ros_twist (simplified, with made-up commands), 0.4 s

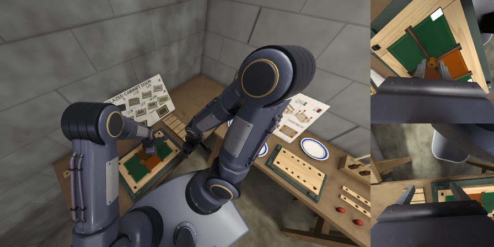R 263 -200 134, 1 0 -100, -29 96 0, 91. L 400 -7 37, 1 0 -100, -94 34 -1, 32. Base. Camera 37 -35 768, 52 -27 -81, -46 -89 0

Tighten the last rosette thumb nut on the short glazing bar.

right_twist: {linear: {x: 0.000, y: -0.001, z: 0.000}, angular: {x: 0.00, y: 0.00, z: 0.00}}
right_gripper: {position: 0.091}
left_twist: {linear: {x: -0.001, y: 0.000, z: 0.001}, angular: {x: -0.01, y: -0.01, z: 2.24}}
left_gripper: {position: 0.032}
cmd_vel: {linear: {x: 0.000, y: 0.000}, angular: {z: 0.000}}
